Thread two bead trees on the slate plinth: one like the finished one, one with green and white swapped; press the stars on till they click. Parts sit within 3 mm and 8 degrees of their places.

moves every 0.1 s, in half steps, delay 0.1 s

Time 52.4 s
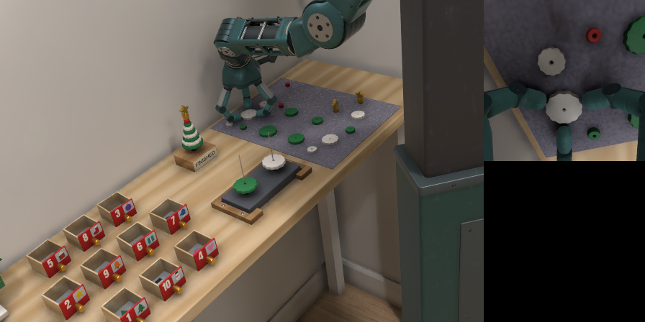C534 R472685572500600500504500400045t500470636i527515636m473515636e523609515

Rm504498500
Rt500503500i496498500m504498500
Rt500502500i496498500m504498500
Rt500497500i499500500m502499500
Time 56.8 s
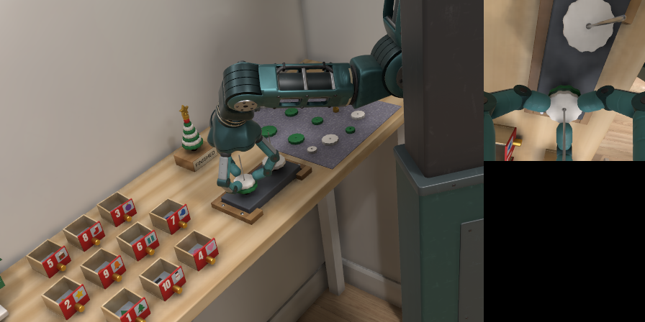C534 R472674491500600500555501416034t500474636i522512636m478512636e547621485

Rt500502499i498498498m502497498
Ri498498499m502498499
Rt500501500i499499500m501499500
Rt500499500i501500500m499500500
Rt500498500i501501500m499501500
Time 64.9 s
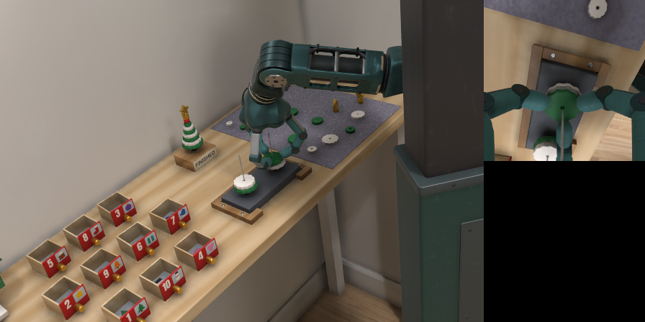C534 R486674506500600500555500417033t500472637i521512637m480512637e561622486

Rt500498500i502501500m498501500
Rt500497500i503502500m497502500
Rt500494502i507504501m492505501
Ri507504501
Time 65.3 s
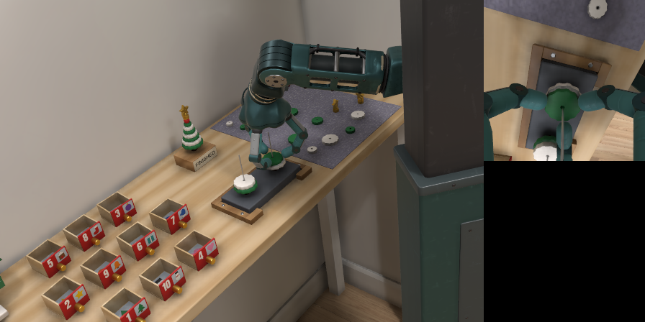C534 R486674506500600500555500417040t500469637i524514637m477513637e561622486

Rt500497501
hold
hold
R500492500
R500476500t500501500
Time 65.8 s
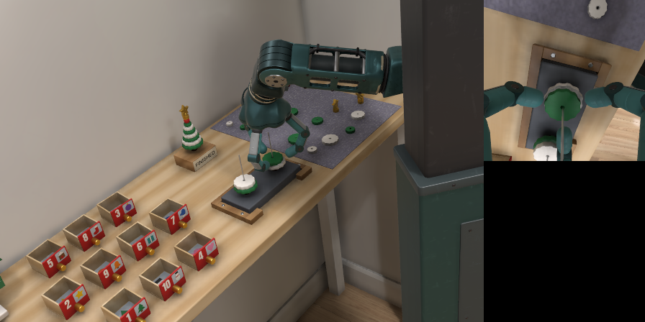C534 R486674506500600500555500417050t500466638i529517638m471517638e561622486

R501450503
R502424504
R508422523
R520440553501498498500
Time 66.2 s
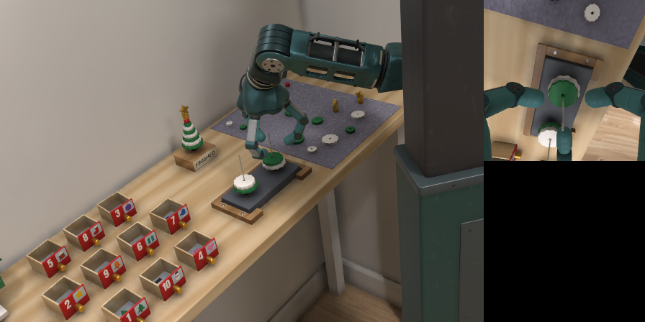C534 R486662507499600500555500417050t500467638i529517638m471517638e559622486

R529474579
R533508588
R530538584500498500500
R527562573
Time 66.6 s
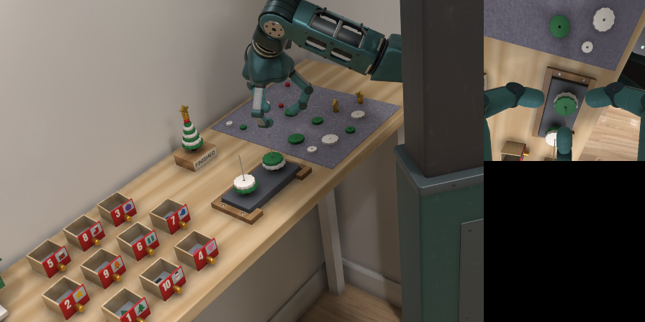C534 R491657520500600500556500417050t500467638i529517638m471517638e560622486

R524576562
R523580557502498501500
R517572547
R511558529
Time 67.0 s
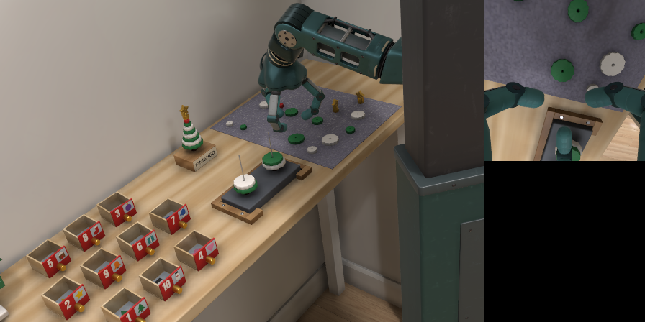C534 R497673535500600499557500418050t500467638i529517638m471517638e562622484

R505536515
hold
hold
hold
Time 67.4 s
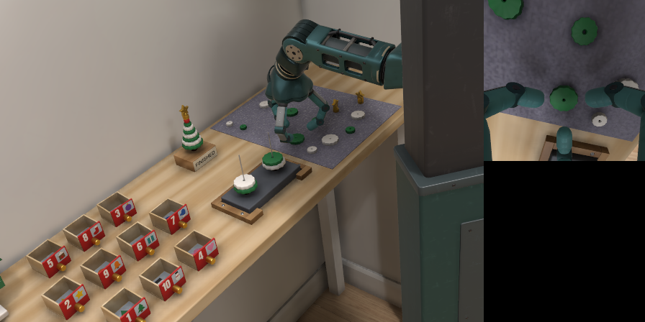C534 R498680538500600500557500418050t500467638i529517638m471517638e562622484

R500500500
R500504500t500502499i497498499m502499499
R500516500t500504499i495497499m504498499
R499526497
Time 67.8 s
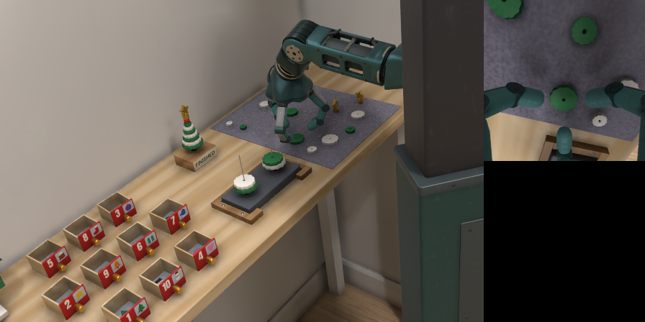C534 R498680538500600500557500418048t500468638i528516638m472516638e562622484

R501524498t500503499m503498499
R500516500i495497499m505497499
R500508500i495497499
Rt500505500m505497500
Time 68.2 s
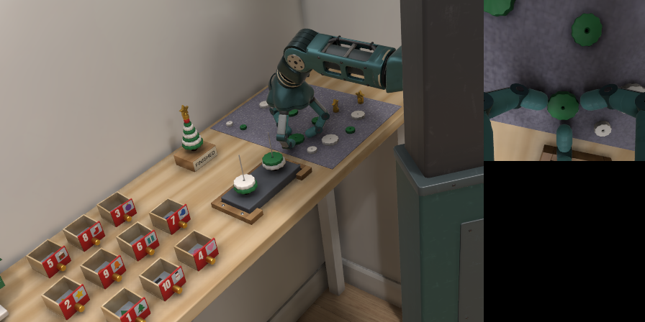C534 R499684538500600500557500418040t500471637i524514637m476514637e562622484

Ri496497500m504498500
Ri496498500m504498500
Rt500499500i500500501m504497500
Rt500500498i498499498m502499498
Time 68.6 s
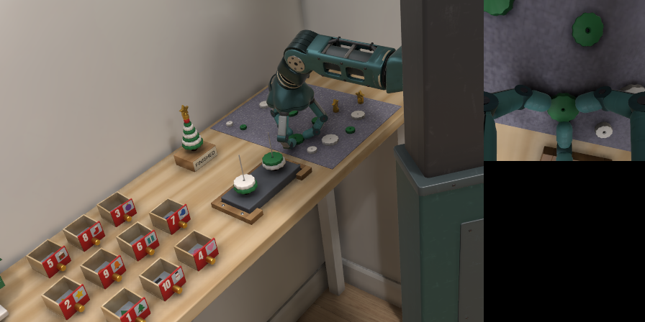C534 R498685538500600500557500418030t500475637i520511637m480511637e562622484

Rt500502498i496498497m504498497
R500500500t500502499i497498498m502499498
R500486500t500501500i498499499
R498468496
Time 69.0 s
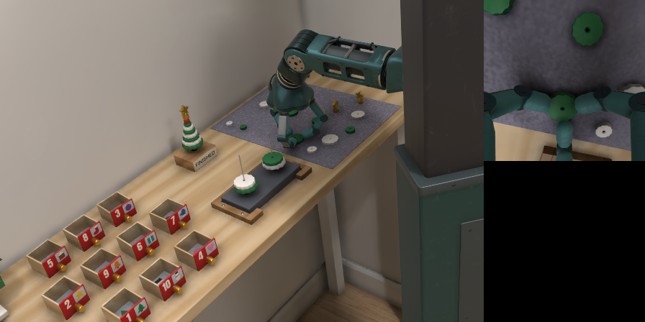C534 R498684538500600500557500418029t500475636i519511636m481511636e562622484

R492442486
R485422473
R477410459
R473412450498502499500t500503499i497498499m503498499
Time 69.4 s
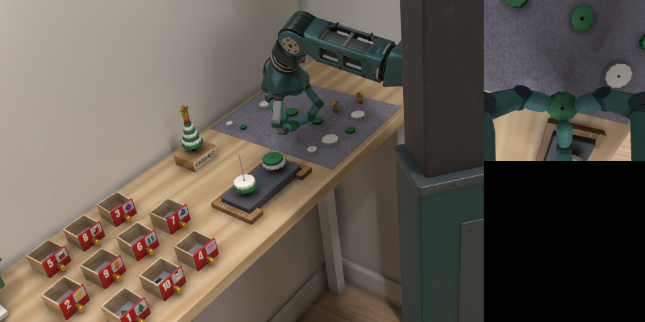C534 R496669533499600501557501418029t500475636i519511636m481511636e562622485

R467418440i496498499
R462430433498502499500t500504499
R455456421500502500500
R451480412i496498498
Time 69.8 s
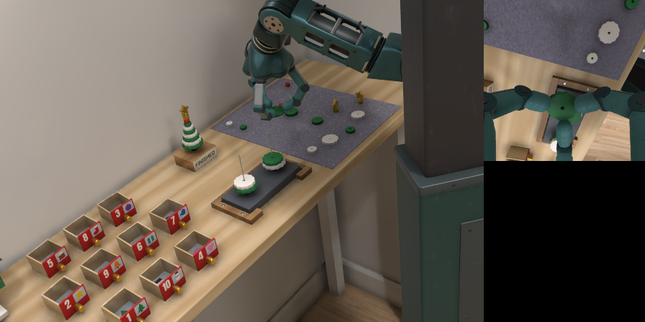C534 R489656522499600500556501417029t500475637i519511637m482511636e558622487

R449496404498502499500t500504498
R449500404498502499500
R449500409498502499500
R454500416
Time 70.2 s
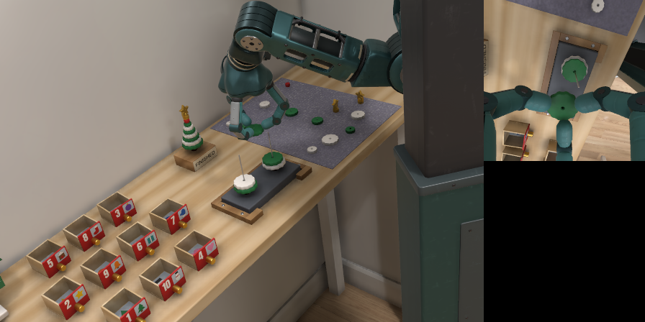C534 R477655500500600501555500416029t500475637i519511637m481511637e548622486

R465502436
R478502458
R490502478
hold
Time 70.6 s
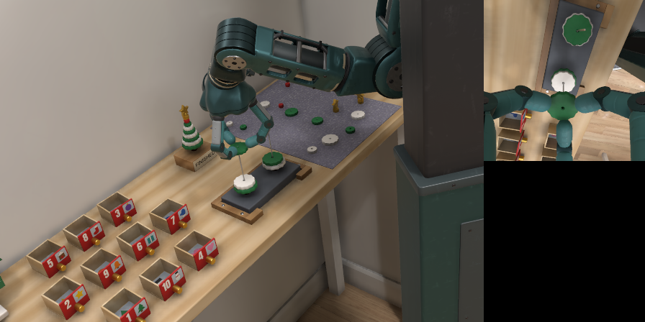C534 R472655490500600500555500416029t500475637i519511637m481511637e542621484

hold
R501500503
hold
hold
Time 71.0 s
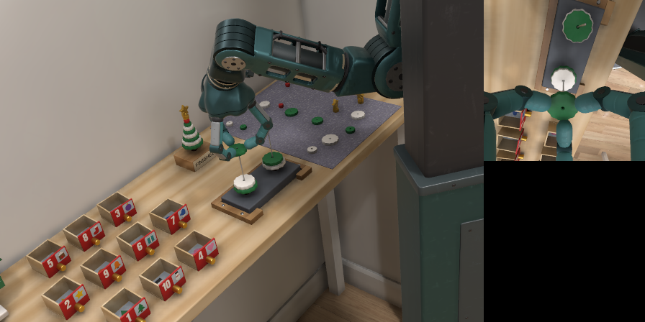C534 R472655490500600500555500416029t500475637i519511637m481511637e542621484

R500506500
R501512498
R501516498
R500516500
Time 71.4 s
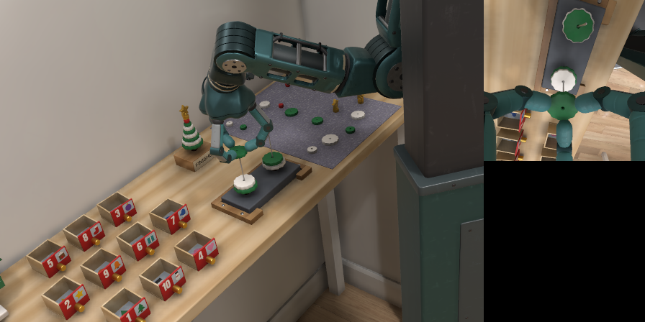C534 R472657490500600500555500416029t500475637i519511637m481511637e543621484

R500522500
R498534499
R498540499
R500542500
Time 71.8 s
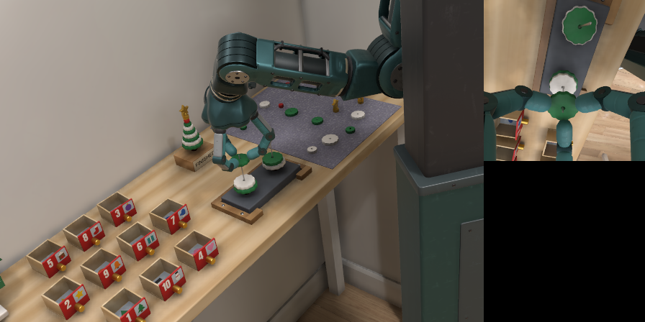C534 R472662490500600500555500416029t500475636i519511637m482511636e544621484

R501542498
R501540498
R498528499
R498516499
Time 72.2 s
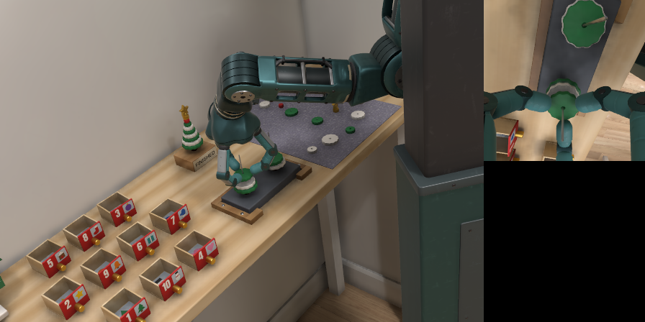C534 R472671490500600500555500416029t500475637i519511637m482511636e546621485

R500506500
R501502498
hold
hold
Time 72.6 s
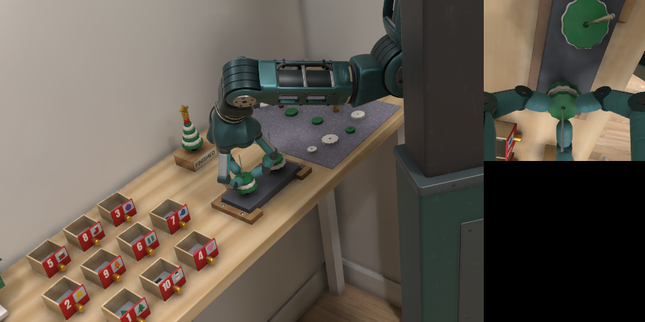C534 R472672490500600500555500416029t500475637i519511637m482511636e546621485

Rt500502499i497499499m501499500
Rt500499500i499500500m501500500
Ri501501500m499501500
Rt500498500i502501500m498501500
Rt500497500i503502500m497502500
Rt500496500i505503500m495503500
Rt500492502i508505501m491505501
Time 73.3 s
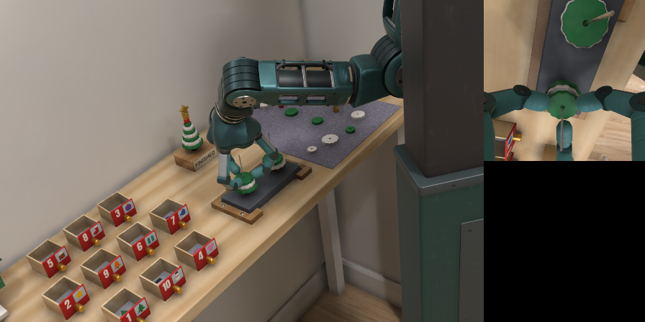C534 R472672490500600500555500416032t500473637i521512637m480511637e546621485

Rt500494501
Rt500496501
hold
R500490500500504500500
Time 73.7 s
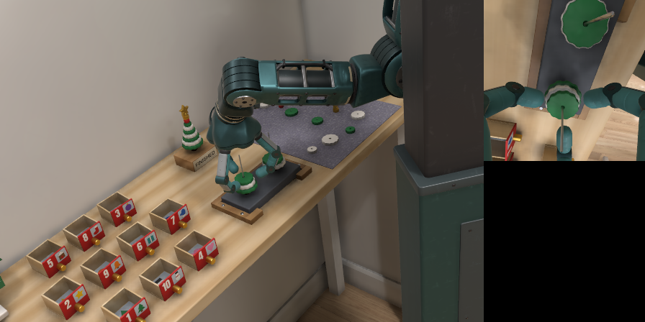C534 R472672490500600500555500416049t500466638i528516638m472516637e546621485

R500470500500506500500
R502446504500514500500
R510424510500526500500
R528428528500534500500
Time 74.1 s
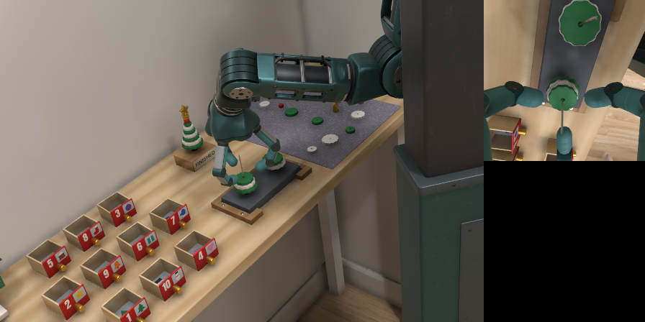C534 R472666490500600500550500414050t500466638i529517638m472516638e545621484

R550456549501538498500
R567482568501538498500
R575496575501538498500
R576500573500538500500
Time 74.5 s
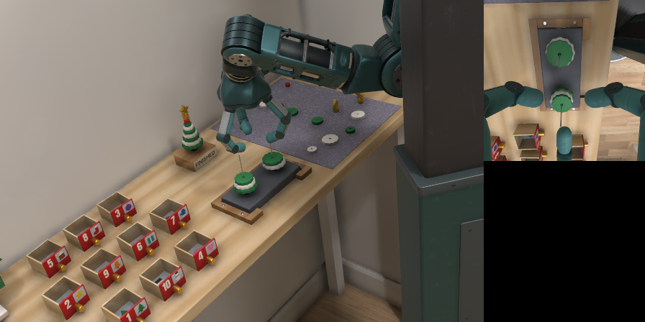C534 R481656499500600500527500404050t500466638i529517638m472516638e548622486

R576504573500538500500
R571514570501538498500
R566530565501538498500
R562548561501538498500
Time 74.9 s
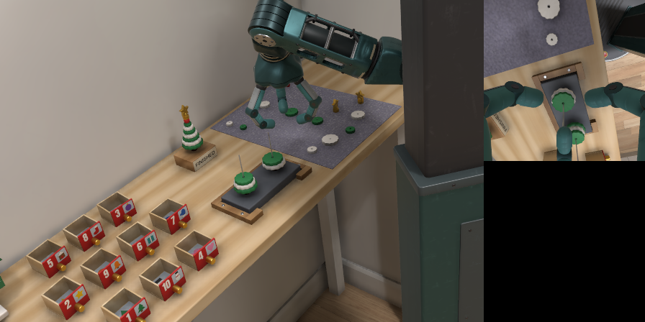C534 R498658515500600499496499400050t500466638i529517638m472516638e560622486

R559560559503538499500
R556566555503538499500
R553570553503538499500
R544564544500532500500
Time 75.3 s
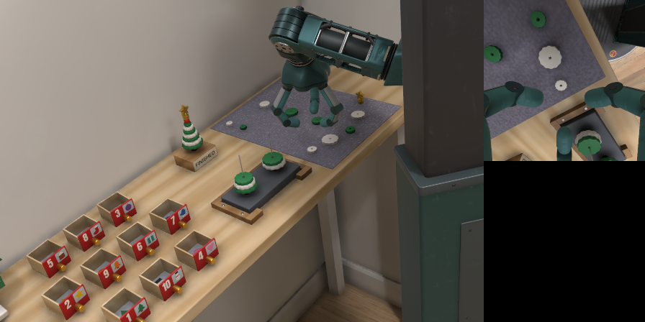C534 R511670527500600500470500405050t500466638i529517638m472516638e565622483

R530554528500520500500
R514536515503510499500
R506518506503504499500
hold
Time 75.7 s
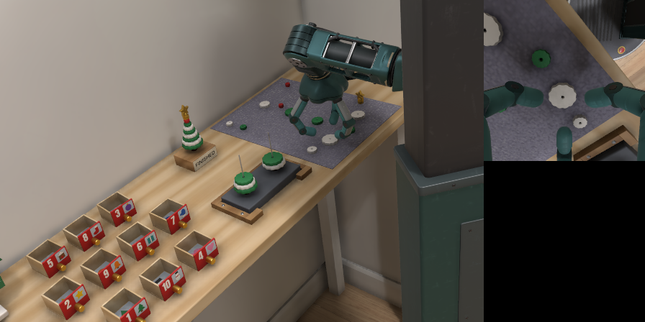C534 R516679532500600500457500410050t500466638i529517638m472516638e565622483

hold
hold
R498512499t500506499i496498499m504498499
R499524497
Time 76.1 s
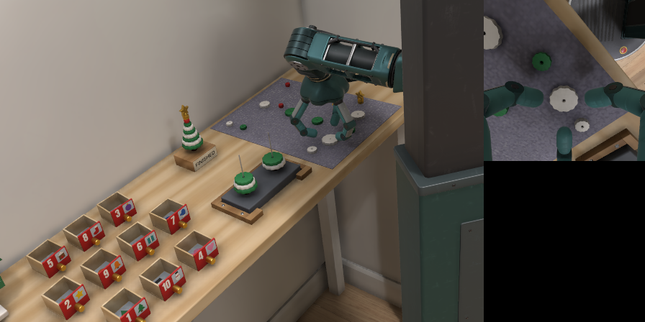C534 R516680533500600500457500410050t500466638i529517638m472516638e565622483

R499524497
R500516500i497498499m505497499
Rt500502499i495497499
R500502500t500507500m505497500
